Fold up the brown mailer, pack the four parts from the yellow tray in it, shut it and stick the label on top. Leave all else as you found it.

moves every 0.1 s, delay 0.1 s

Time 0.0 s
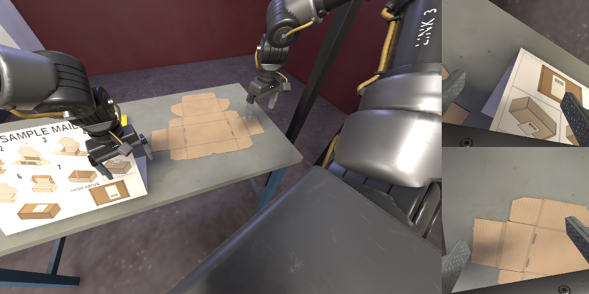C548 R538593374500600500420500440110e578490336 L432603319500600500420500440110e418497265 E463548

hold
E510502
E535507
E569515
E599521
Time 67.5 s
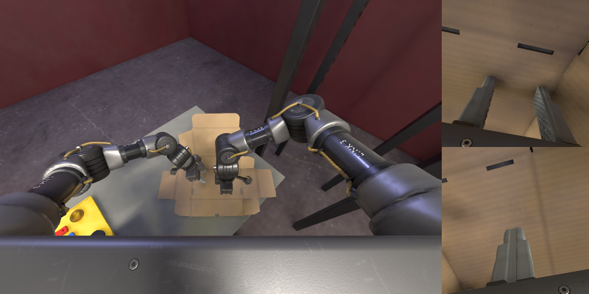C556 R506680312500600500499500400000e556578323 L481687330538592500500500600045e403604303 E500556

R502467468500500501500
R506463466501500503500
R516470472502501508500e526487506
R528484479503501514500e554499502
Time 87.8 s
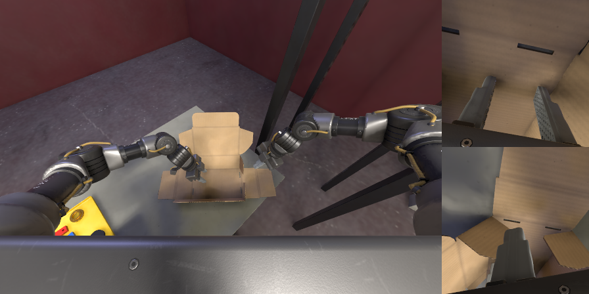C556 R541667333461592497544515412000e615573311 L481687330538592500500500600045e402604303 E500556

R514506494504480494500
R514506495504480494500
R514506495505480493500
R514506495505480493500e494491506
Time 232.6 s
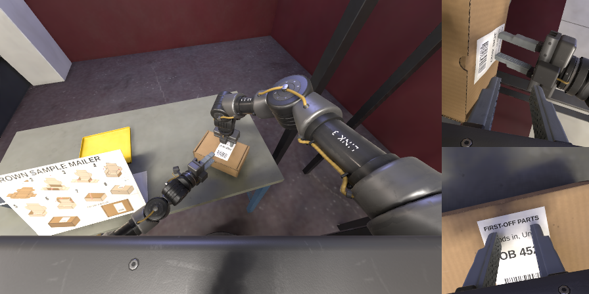C556 R509668365508598516590500456035e545565324 L492651338560517578508402516034e404637240 E500556

R490502479495500503500 L497484494
R494506488497500501500 L498493498
R498509496
R500508499499500500500
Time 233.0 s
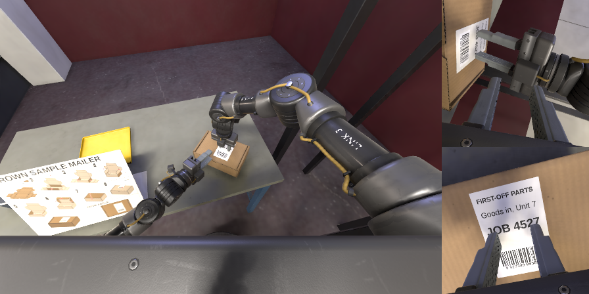C556 R506668359505599510590500456035e545565324 L490643335560517578507402516034e401636239 E500556

hold
hold
hold
hold
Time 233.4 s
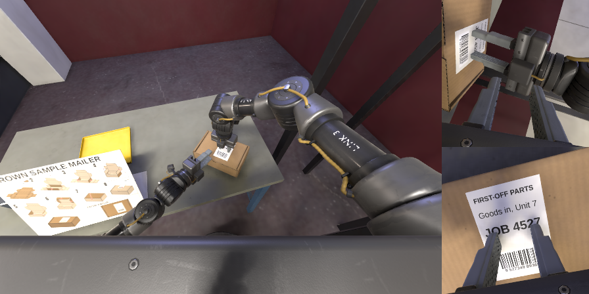C556 R506669359504600509590500456035e545566324 L490643335560517578507402516034e400636239 E500556

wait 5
R500501499
R499496497499500500500
R497492493498500501500
R492491484496500502500
R489496476494500503500
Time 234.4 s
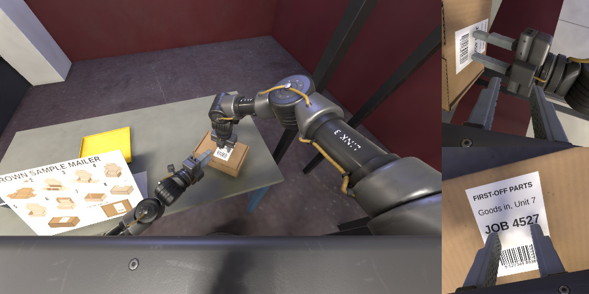C556 R505668357504600508590500456035e545565324 L490643335560517578507402516034e401636239 E500556

R490502479
R495507488497500501500
R498509496
R500508499
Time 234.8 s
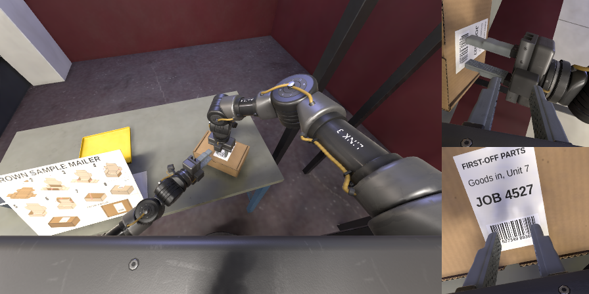C556 R502668350501600502590500456035e546566324 L490643335560517578507402516034e400636239 E500556

hold
R500501500
hold
hold
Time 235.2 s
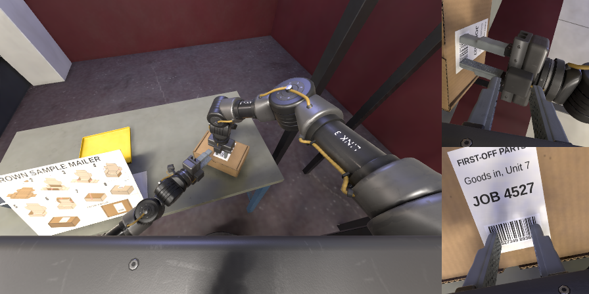C556 R502670350501600502590500456035e546567324 L490643335560517578507402516034e400636239 E500556

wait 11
R500489500
R500476499500500500535
R499462498
R497457494499500501500 L500500499
R496457491
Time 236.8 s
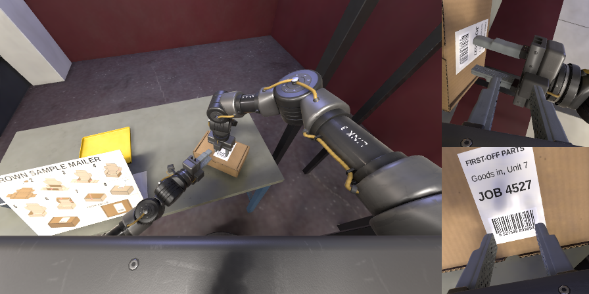C556 R502662349501600502590500456052e548562325 L490643335560517578507402516034e401636239 E500556

R495463489
R494471489498500500500
R495478491
R498488495
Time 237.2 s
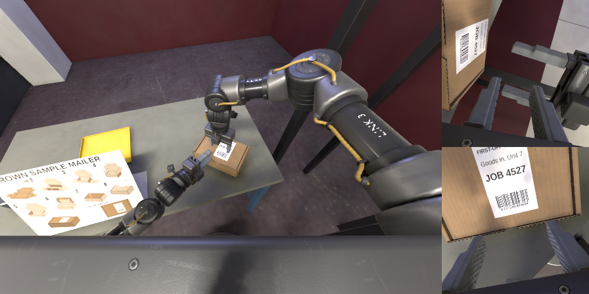C556 R499648346500600501590500455070e551552327 L490644335560517578507402516034e400636239 E500556

R500495498
hold
hold
hold
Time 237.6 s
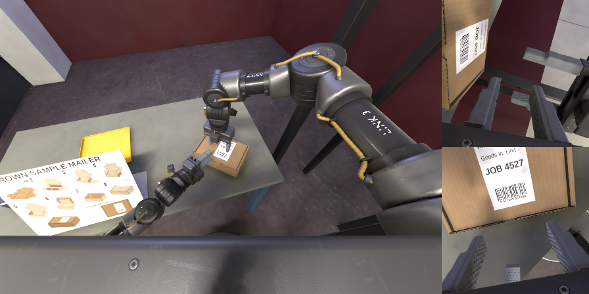C556 R499644345500600500589500455070e551550327 L490644335560517578507402516034e400636239 E500556

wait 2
R499500499
hold
R500500499
hold
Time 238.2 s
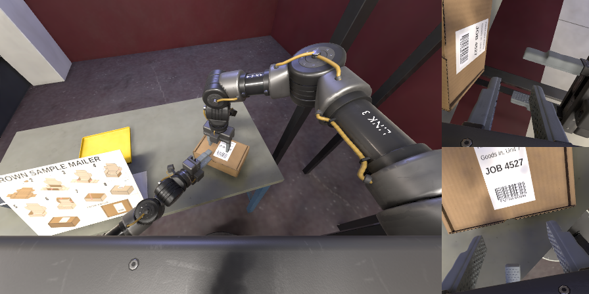C556 R499644344500600500589500455070e551550327 L490644335560517578507402516034e400636239 E500556

hold
hold
R502514503500500500465
R503528507501500500500
R505542510
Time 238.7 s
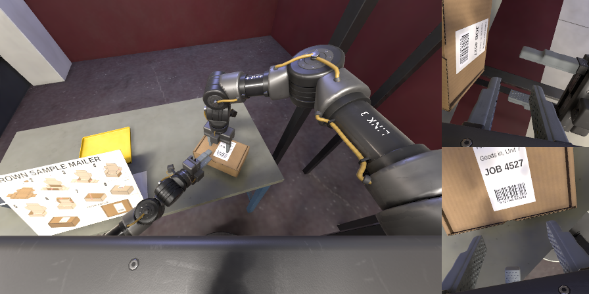C556 R499647345500600500589500455069e551551327 L490643335560517578507402516034e400636239 E500556

R505544511
R505542509501500500500
R504534507
R503524505
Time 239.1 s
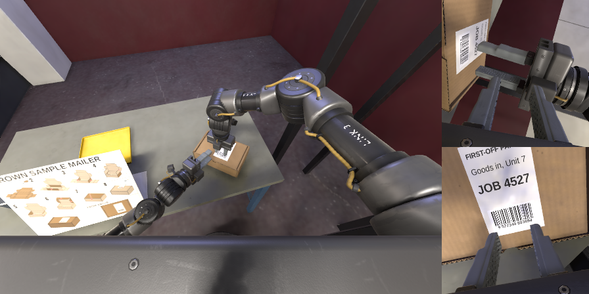C556 R501664349500600501589500455035e548562325 L490644335560517578507402516034e400636238 E500556

R501517502
R500511500
R499508500
R500504500
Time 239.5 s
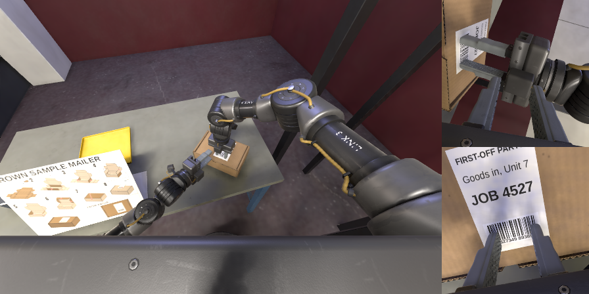C556 R502670350500600501589500455035e547568324 L490644335560517578507402516034e400636239 E500556

hold
hold
hold
hold
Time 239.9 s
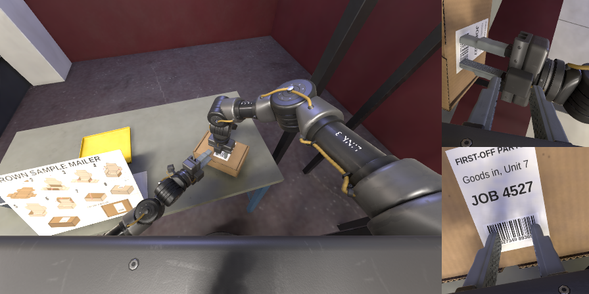C556 R502670350501600502589500455035e547568324 L490644335560517578507402516034e400636239 E500556

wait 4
R500489500 L499497500500500500540
R501474499500500500540 L499493499500500500540
R506458496500500500540 L499491497500500500540
R515452489500500500540e527462510 L499490496500500500540
R525452483499500500540e536461509 L499490496500500500527
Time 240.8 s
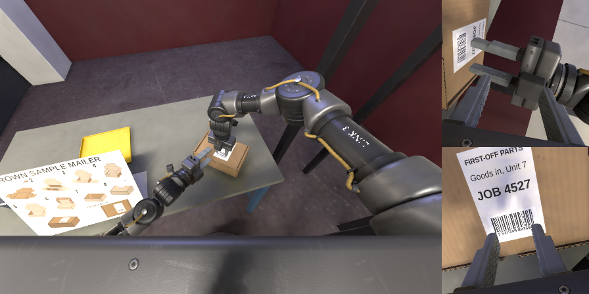C556 R502662349501600502590500455045e550562325 L489642334560517578507402516063e400635238 E500556

R531457479499500500540e542467506 L499491497
R532464478498500500526 L500492498
R530468479 L499493499
R525474483 L499494499
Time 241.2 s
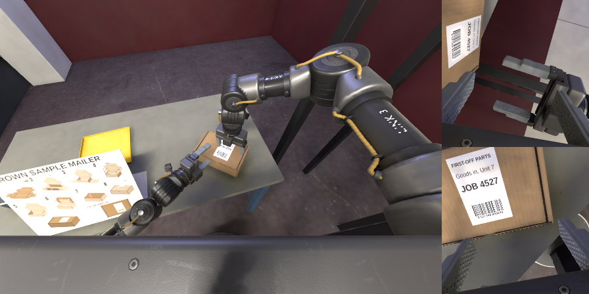C556 R512645342500600501590500456100e565549328 L489638334560517578507402516090e399635238 E500556

R518480487499500500500 L499495498
R510489492 L499496498
hold
R501500499
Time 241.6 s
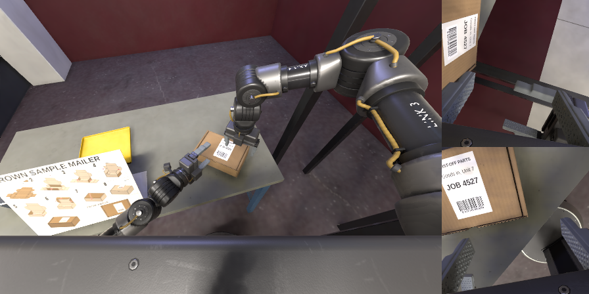C556 R520637337500600501590500455100e574544328 L489636333560517578507402516090e398635238 E500556

hold
hold
hold
hold
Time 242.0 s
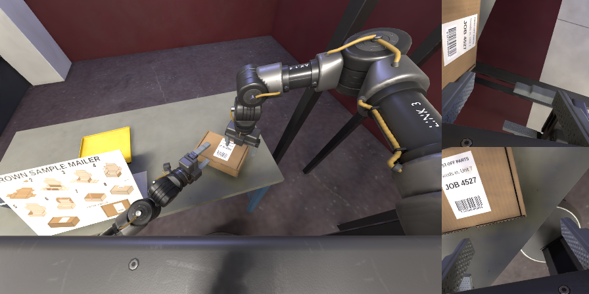C556 R520637336500600500590500455100e575544327 L488636333560517578507402516090e398635238 E500556

hold
hold
hold
hold
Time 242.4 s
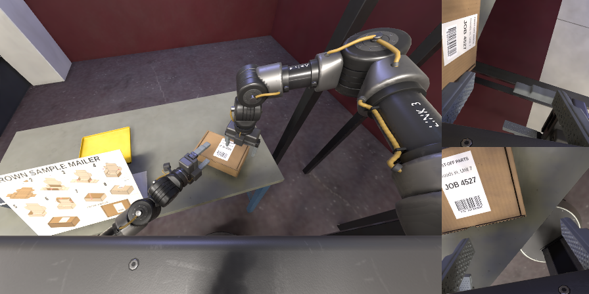C556 R520637337500600500590500455100e575544327 L488636333560517578507402516090e398635238 E500556

hold
hold
hold
hold
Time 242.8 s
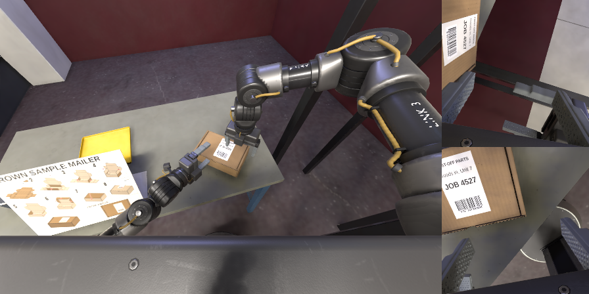C556 R520637337500600500590500455100e575544327 L488636333560517578507402516090e398635238 E500556

done
